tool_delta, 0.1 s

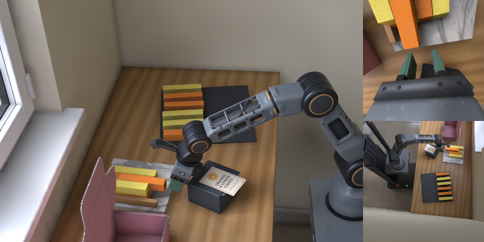R -81 1226 1285, -34 94 8, 23 0 97, 38. Camera 1292, -3 61 79, 100 6 0

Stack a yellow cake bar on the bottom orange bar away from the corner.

R508509503500500500500
